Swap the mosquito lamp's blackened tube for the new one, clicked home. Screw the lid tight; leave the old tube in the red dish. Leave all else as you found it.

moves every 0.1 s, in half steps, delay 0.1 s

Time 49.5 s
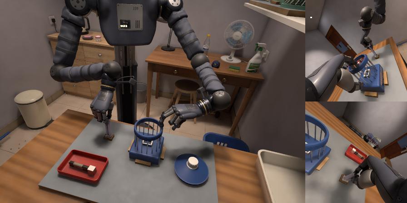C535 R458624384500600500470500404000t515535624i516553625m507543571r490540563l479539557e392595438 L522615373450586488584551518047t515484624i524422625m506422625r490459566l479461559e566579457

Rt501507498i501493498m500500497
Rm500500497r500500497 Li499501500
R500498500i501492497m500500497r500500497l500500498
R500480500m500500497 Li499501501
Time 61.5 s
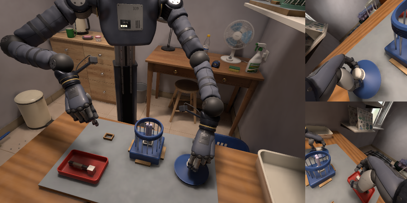C535 R455601362539592502529490405017t515524624i515570625m507543574r490541566l478539559e359562425 L546635346500600500534500594030t515476624i524431625m506431625r490460562l479461556e561573446

Lr500500497l500500498
hold
Lr500499497l500499498
L500496500
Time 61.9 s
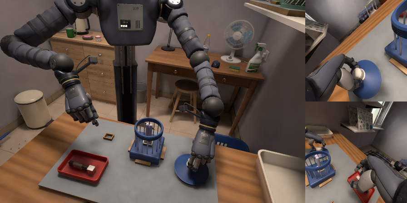C535 R455601362539592502529490405017t515524624i515570625m507543574r490541566l478539559e359562425 L546635346500600500534500594030t515477624i524431625m507431625r490460559l479460553e561573446

L499476502
L497450501r499499499l500499499
L492426502
L487408507
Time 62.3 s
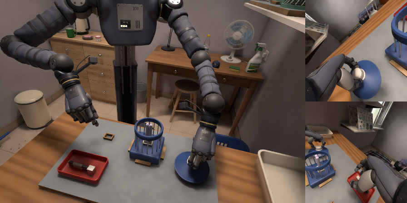C535 R455601362539592502529490405017t515524624i515570625m507543574r490541566l478539559e359562425 L546630346500600500534500594030t515477624i524431625m507431625r490459557l479459552e563572447

L484394507500498500500t502481495r500499499e533474502
R500500500 L484390509500492500500e530470499
L474396513500476500500
L462404520502460501500
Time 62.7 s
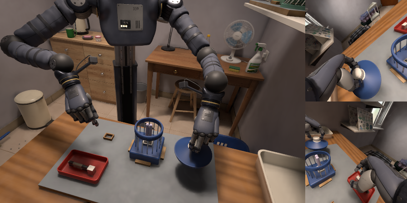C535 R455601362539592502529490405017t515524624i515570625m507543574r490541566l478539559e359562425 L543608348500600500532500595030t515477624i524431625m507431625r490458556l478459551e570567448

L441426529502452501500
L422450537500450500500
L411478545500454500500
L408496547502458501500
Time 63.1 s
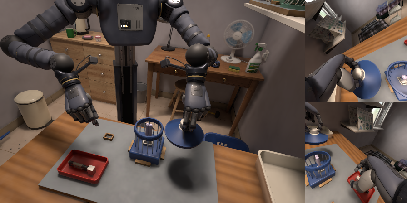C535 R455601362539592502529490405017t515524624i515570625m507543574r490541566l478539559e359562425 L531592354500600500498500600030t515477624i524431625m507431625r490457556l478459551e568566446

L408506547502460501500
L411508545502462501500
L424510538501466498500
L443516528501472498500
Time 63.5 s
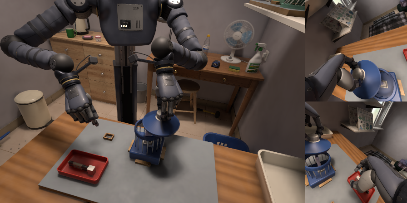C535 R455601362538592502529490405017t515524624i515570625m507543574r490541566l478539559e359562425 L511592364500600500468500595030t515477624i524431625m507431625r490457556l478459551e556572442

L469526515502482501500
L490534506502492501500e491510504
L501524503
hold
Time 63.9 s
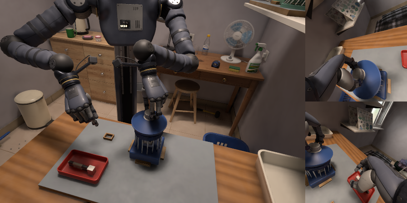C535 R455601362539592502529490405017t515524624i515570625m507543574r490541566l478539559e359562425 L503597368500600500454500589030t515477624i524431625m507431625r490457556l478459551e548576442

L500498500500500500500
hold
L500500500
L501504503499500502500
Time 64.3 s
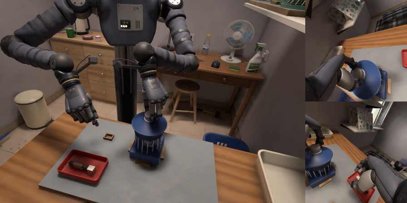C535 R455601362539592502529490405017t515524624i515570625m507543574r490541566l478539559e359562425 L503598368500600500454500589030t515477624i524431625m507431625r490457556l478459551e548576442

L500506504497500501500
L500508504497500501500
L499508502
L500510500
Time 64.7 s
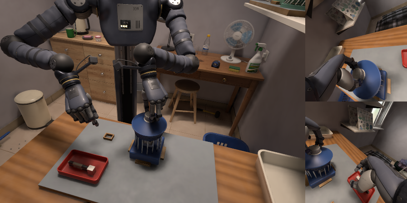C535 R455601362539592502529490405017t515524624i515570625m507543574r490541566l478539559e359562425 L503599369500600499454501589030t515477624i524431625m507431625r490457556l478459551e549577443

L500510500
L500510500
L500508500
hold
